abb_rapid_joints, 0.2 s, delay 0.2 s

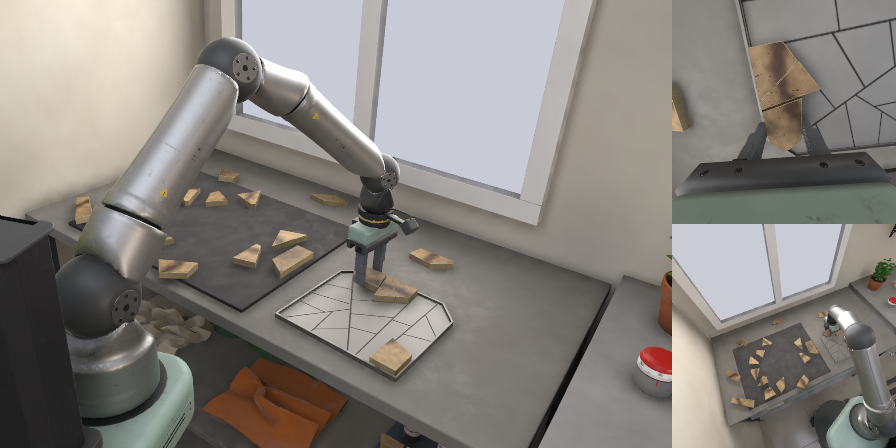R joints 15 42 -27 95 24 49 64, 498 -313 26, 0 0 -100, -89 45 0, 49. Torso joints 532. Base. Camera -553 -440 685, 87 17 -46, 22 -97 6
MoveAbsJ [15.0,42.5,-27.4,94.5,24.2,49.3,64.4], vmax, fine, tool0;
g_MoveTo 49.3;
Set_torso [531.6];
Set_base [0.0,0.0,0.0];

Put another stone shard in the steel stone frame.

MoveAbsJ [15.3,42.9,-27.4,94.0,24.3,49.3,64.3], vmax, fine, tool0;
g_MoveTo 39.5;
Set_base [0.0,-0.1,0.0];
